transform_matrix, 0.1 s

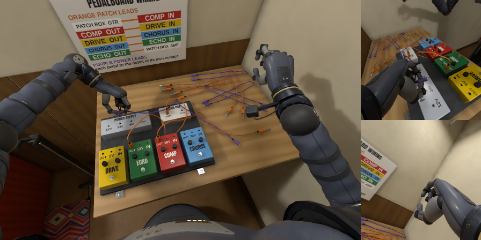R 521 -286 298, 87 0 -50, 50 -1 87, 10, tips 17 29 106, 18 65 108, 7 43 74, -10 41 66, -21 39 59. L 516 186 106, -50 -2 -87, -4 100 0, 0, tips 17 -36 106, 20 -55 108, 6 -46 62, -10 -43 55, -22 -42 51. Base. Head -6 55. Camera 122 -8 604, 57 -6 -82, -11 -99 0
right matrix: 0.002 0.498 0.867 0.521 1.000 -0.008 0.003 -0.286 0.009 0.867 -0.498 0.298; gripper: 0.010; thumb: 0.017 0.029 0.106; index: 0.018 0.065 0.108; middle: 0.007 0.043 0.074; ring: -0.010 0.041 0.066; little: -0.021 0.039 0.059
left matrix: -0.868 -0.039 -0.496 0.516 -0.033 0.999 -0.020 0.186 0.496 -0.001 -0.868 0.106; gripper: 0.000; thumb: 0.017 -0.036 0.106; index: 0.020 -0.055 0.108; middle: 0.006 -0.046 0.062; ring: -0.010 -0.043 0.055; little: -0.022 -0.042 0.051
base: 0.000 0.000 0.000
head: -0.108 0.964

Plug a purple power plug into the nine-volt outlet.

right matrix: 0.002 0.498 0.867 0.521 1.000 -0.008 0.003 -0.286 0.008 0.867 -0.498 0.298; index: 0.017 0.065 0.108; middle: 0.007 0.043 0.075; little: -0.021 0.038 0.060
left matrix: -0.867 -0.039 -0.496 0.516 -0.033 0.999 -0.021 0.186 0.497 -0.002 -0.868 0.105; thumb: 0.019 -0.045 0.102; index: 0.021 -0.047 0.103; ring: -0.010 -0.042 0.056; little: -0.021 -0.041 0.051
head: -0.109 0.964
